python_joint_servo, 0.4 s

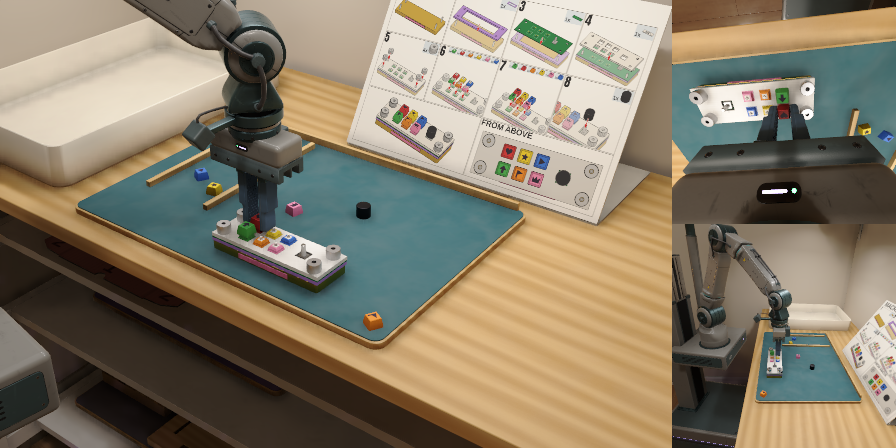R joints 21 15 -6 115 2 51 -38, 443 -187 835, 0 0 -100, -17 99 0, 17. Torso joints 345. Camera -167 -991 1428, 58 63 -52, 73 -68 0
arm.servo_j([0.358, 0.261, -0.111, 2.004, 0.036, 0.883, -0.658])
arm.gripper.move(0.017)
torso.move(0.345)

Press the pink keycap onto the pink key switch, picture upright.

arm.servo_j([0.358, 0.257, -0.111, 2.000, 0.035, 0.890, -0.657])
arm.gripper.move(0.032)
